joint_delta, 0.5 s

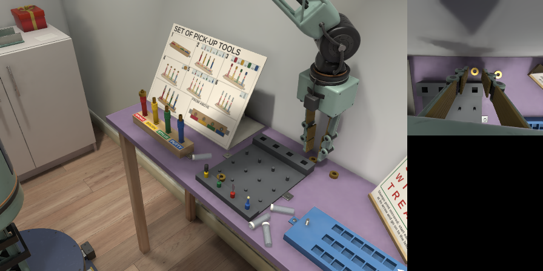R joints 40 60 71 6 43 -37, 813 -632 48, 13 -1 -99, -13 -99 0, 39. Torso joints 146. Camera 74 -961 637, 54 59 -59, 74 -67 1

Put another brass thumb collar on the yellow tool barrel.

R500504510504480498500
